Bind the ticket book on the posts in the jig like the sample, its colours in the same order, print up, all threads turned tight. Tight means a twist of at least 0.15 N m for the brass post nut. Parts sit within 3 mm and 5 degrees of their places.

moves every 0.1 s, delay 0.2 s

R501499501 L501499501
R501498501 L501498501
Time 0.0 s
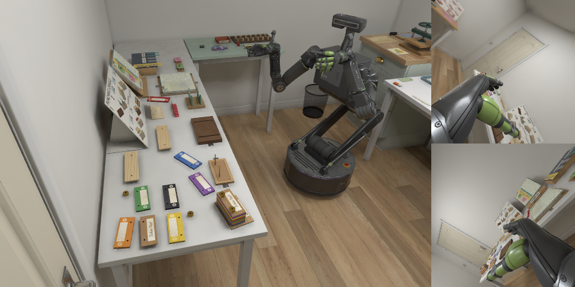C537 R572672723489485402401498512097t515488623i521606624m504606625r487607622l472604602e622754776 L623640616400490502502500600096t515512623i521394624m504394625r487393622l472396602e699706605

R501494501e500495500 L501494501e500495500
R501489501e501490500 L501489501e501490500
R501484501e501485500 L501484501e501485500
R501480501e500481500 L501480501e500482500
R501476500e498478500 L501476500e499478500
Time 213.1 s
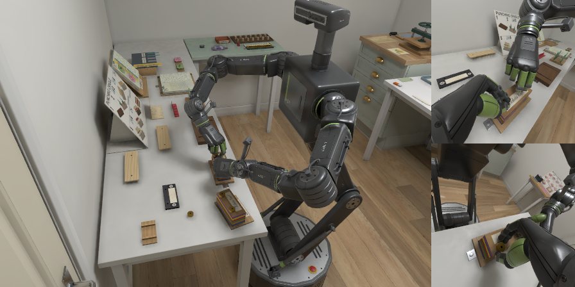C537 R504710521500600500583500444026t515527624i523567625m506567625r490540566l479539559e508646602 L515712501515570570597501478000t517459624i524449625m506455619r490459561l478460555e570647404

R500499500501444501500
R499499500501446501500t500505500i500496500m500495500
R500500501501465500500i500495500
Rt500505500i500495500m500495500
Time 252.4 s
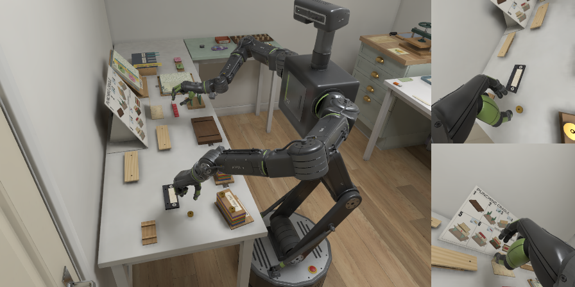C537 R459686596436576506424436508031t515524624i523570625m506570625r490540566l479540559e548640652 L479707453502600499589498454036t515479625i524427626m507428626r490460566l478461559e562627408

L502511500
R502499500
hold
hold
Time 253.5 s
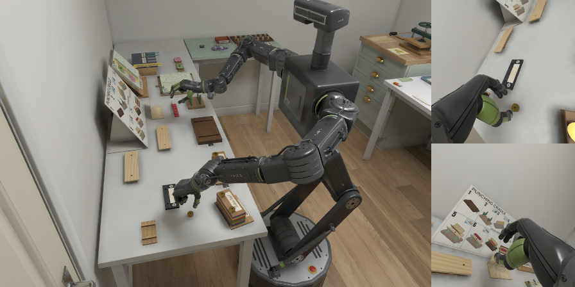C537 R457685598434575508426433509031t515524624i523570625m506570625r490540566l479540559e549641652 L479715452501600499588498453036t515479625i524427626m507428626r490460566l478461559e560631410

hold
L502509500500501500500
L503520500
L503524500
L502522499501500501500
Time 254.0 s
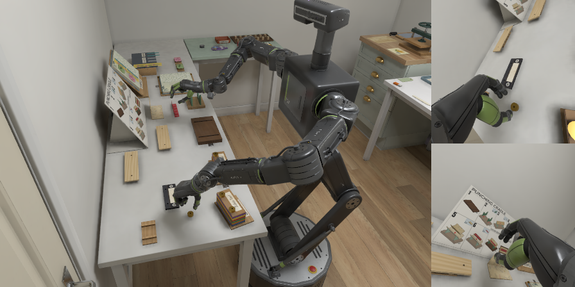C537 R457685598434574508426433509031t515524624i523570625m506570625r490540566l479540559e549641652 L479718452501600499588498453036t515479625i524427626m507428626r490460566l478461559e559632410

L501516499
L502511500
L501506500
L501505500
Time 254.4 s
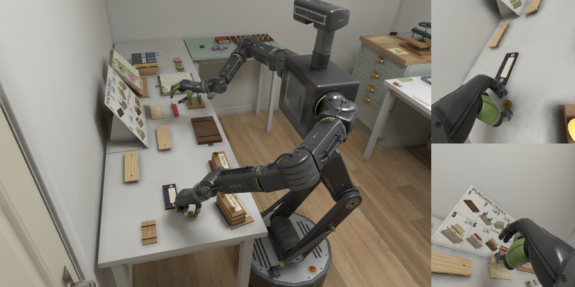C537 R457685598434575508426433509031t515524624i523570625m506570625r490540566l479540559e549641652 L480726452501600500588499452036t515479625i524427626m507428626r490460566l478461559e558638411

L501502500e496498503
Le497499502
hold
Lt500494500i500505500m500505500
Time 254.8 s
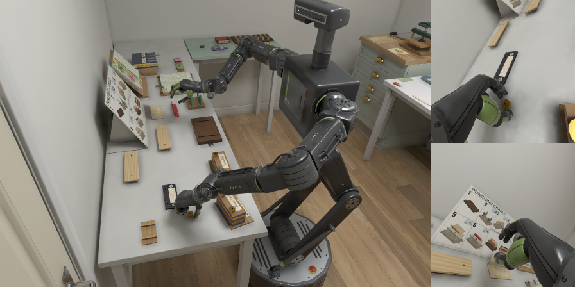C537 R457685598434574508426433509031t515524624i523570625m506570625r490540566l479540559e549640652 L480728452500600500588500453036t515479625i524428626m507428625r490460566l478461559e557638411

hold
Lt500494500i500506500m500505500
Lt500495500i500506500m500505500
Lt500495500i500507500m500505500
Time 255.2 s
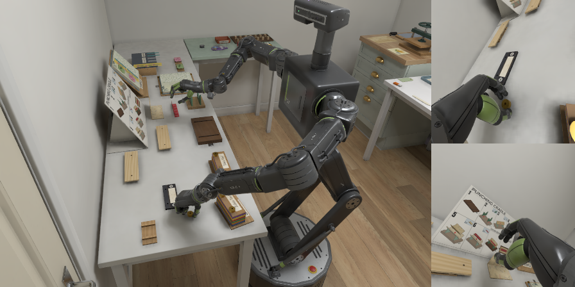C537 R457685598434575508426433509031t515524624i523570625m506570625r490540566l479540559e549641652 L479728452500600500588500453027t515474625i524431626m507432625r490460566l478461559e557638411

Lt500495500i500507500m500505500
Lt500495500i500508500m500506500
Lt500500499i500508499m500500499
Lt500495498i499504498m500502498
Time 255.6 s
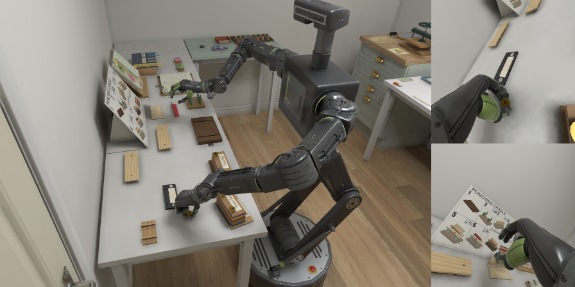C537 R457685598434574508426433509031t515524624i523570625m506570625r490540566l479540559e549641652 L479728452500600500588500453018t515469625i524437626m507437626r490460566l478461559e557638411

Lt501489497i499504498m500503498r500500497l501500498
hold
Li499504499r500500497l501500497
Lt501492498m499504499r500500497
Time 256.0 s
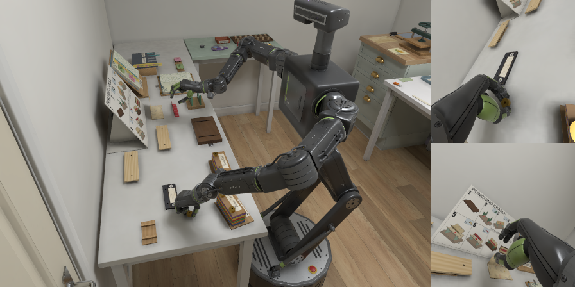C537 R457685598434575508426433509031t515524624i523570625m506570625r490540566l479540559e549641652 L479728452500600500588500453016t515469624i524439626m507438625r490460564l479461558e557638411

Ll500500498
Lr500500497l500500498
hold
L502497499r500499498l501499498
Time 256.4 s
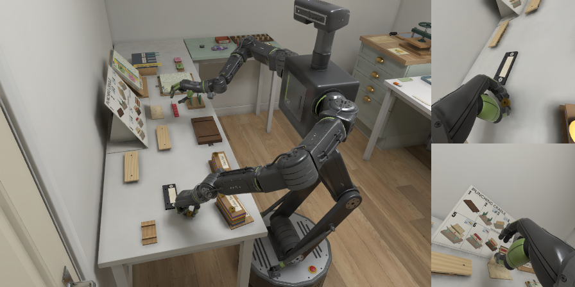C537 R457685598434574508426433509031t515524624i523570625m506570625r490540566l479540559e549641652 L479728452500600500588500453016t515469625i524439626m506438625r490460561l479461555e557638411

L501492499
L500484500
L501477500r500499499l500499499
L503470500
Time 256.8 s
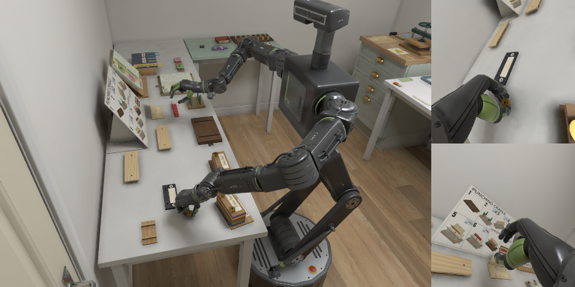C537 R457685597434575508426433509031t515524624i523570625m506570625r490540566l479540559e549641652 L479726452501600500588499453016t515469625i524438626m506438625r490459559l479460553e558638411

L503463502e507479496
L505458506500496500500r499499499e507474497
L509459512499492499500
L514472521499487499500e503485500
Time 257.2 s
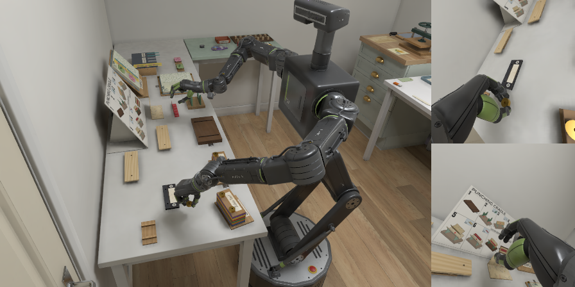C537 R457685598434574508426433509031t515524624i523570625m506570625r490540566l479540559e549641652 L480712453500600500588500453016t515469625i524438626m506438625r490459558l479459553e561631409

L517486528499484500500e500501500
L518494531500481501500e496512501
L521498536500477501500e487512507
L524499543500473501500
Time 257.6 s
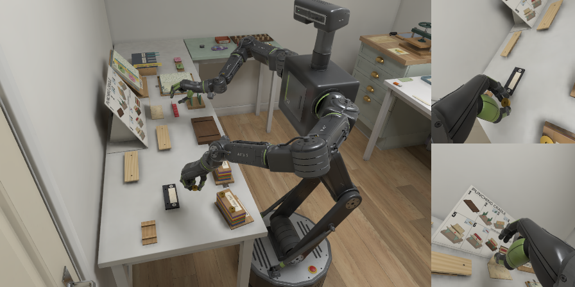C537 R457685598434575508426433509031t515524624i523570625m506570625r490540566l479540559e549641652 L486702463501600499596498471016t515469625i524438626m506438625r490458558l478459552e563625408

L526500547500472501500
L526500547500472501500
L527501546500472501500
L527501544500473500500e458508552
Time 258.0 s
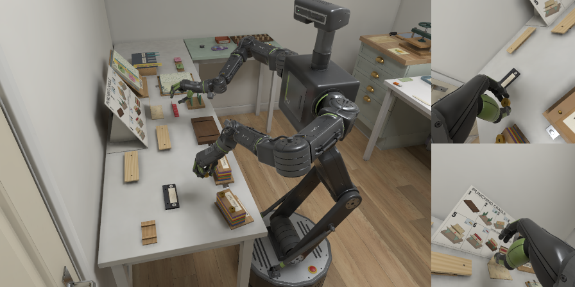C537 R457685598434575508426433509031t515524624i523570625m506570625r490540566l479540559e549641652 L497702482501600500600499509016t515469625i524438626m506438625r490458558l478459552e554630415

L522501536500478500500e466502550
L517500527499483500500e476503539
Re498497499 L510500513500490500500e489503522
L504500503
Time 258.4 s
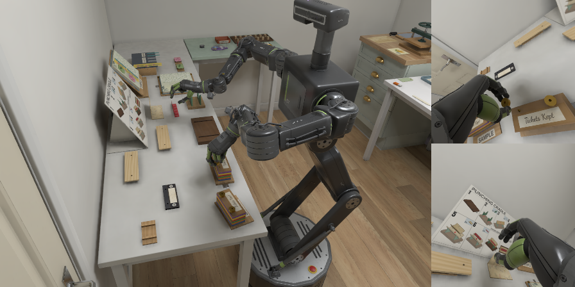C537 R457686598434575508426433509031t515524624i523570625m506570625r490540566l479540559e549641652 L507703499500600500590500544016t515469625i524438626m506438625r490458558l478459552e537633435

hold
hold
hold
hold
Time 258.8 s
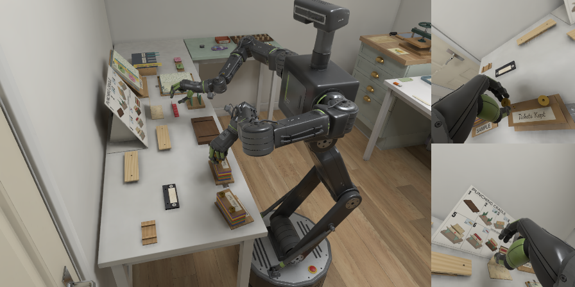C537 R457685597434574508426433508031t515524624i523570625m506570625r490540566l479540559e548640652 L508703501501600500587499549016t515469625i524438626m506438625r490458558l478459552e534634440

L503505503
L505510504
L504511502
L502509500
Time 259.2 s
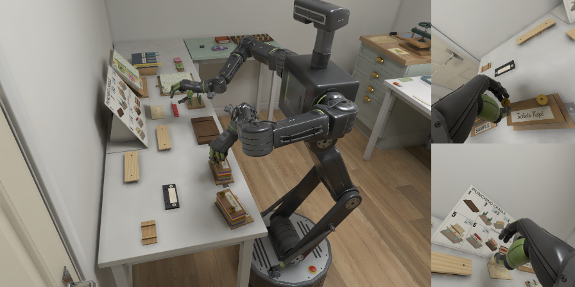C537 R457685598434575508426433509031t515524624i523570625m506570625r490540566l479540559e548640652 L509706503501600500587499549016t515469625i524438626m506438625r490458557l478459552e534635441

L502507499
L501504499
L500503499
L501502499
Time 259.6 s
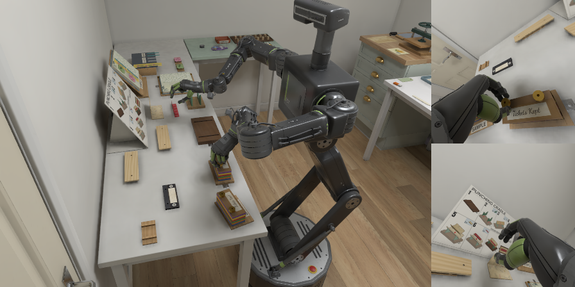C537 R457685598434575508426433509031t515524624i523570625m506570625r490540566l479540559e548640652 L509709503501600500587499549016t515469625i524438626m506438625r490458557l478459552e534638442

L501502499
L501502499
L502502500
L502501500500500501500
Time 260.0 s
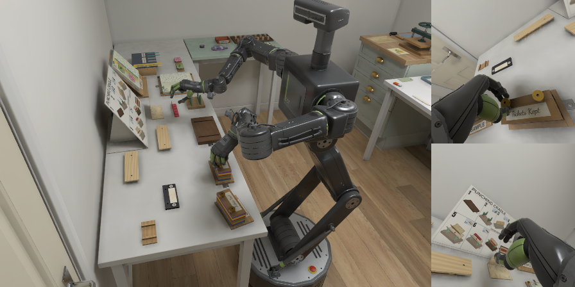C537 R457685598434575508426433509031t515524624i523570625m506570625r490540566l479540559e548640652 L509710503501600500587499549016t515469625i524438626m506438625r490458557l478459552e534638442

hold
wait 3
L501499499
hold
hold
